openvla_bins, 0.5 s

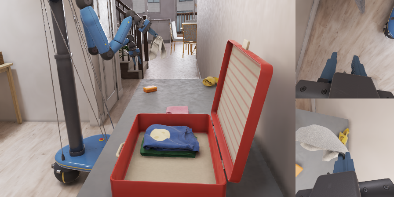R 57 -466 1942, 78 54 30, 60 -78 -17, 3. L -88 -313 2352, 29 89 36, -94 34 -8, 36. Base. Camera 574, -4 -95 -32

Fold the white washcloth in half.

128 128 128 128 128 128 0 128 128 128 128 128 128 96 128 128 128
